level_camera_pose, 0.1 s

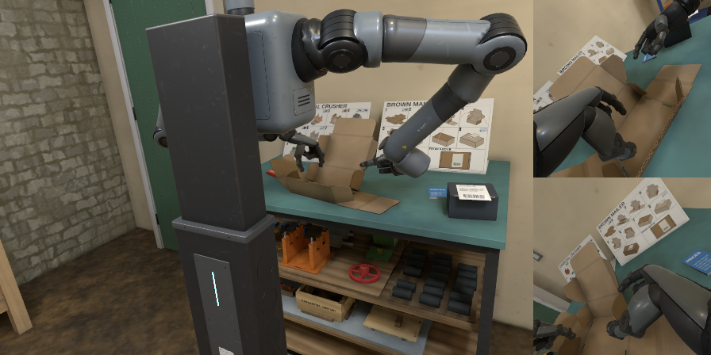R 313 350 1139, -68 27 68, 73 18 66, 37, tips 17 9 124, 27 82 125, 6 44 74, -13 40 66. L 122 363 1231, 9 99 6, -94 10 -31, 34, tips 17 -12 123, 27 -81 125, 6 -44 75, -13 -40 66. Base. Camera 482, -3 30 95, 99 10 0
R578587535432527568573518566037t500500500i500500500m500500500r500500500 L531591558509599506406510469034t500500500i500500500m500500500r500500500 B500500500

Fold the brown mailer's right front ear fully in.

R578588535432527568573518566030t500507500i499492500m500500498r500500499 L520589553520596518416526453034i500499500 B500500501
